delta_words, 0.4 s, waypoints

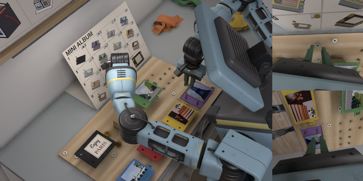R 225 1122 988, 1 100 1, -82 0 57, 15. L -67 1179 969, -2 100 -2, 77 3 63, 27. Base. Camera 1224, 0 76 65, 100 0 0

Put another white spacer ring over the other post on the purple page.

R left 6 down 19 near 6 tipleft 1 close 5 L down 16 away 2 B500500500
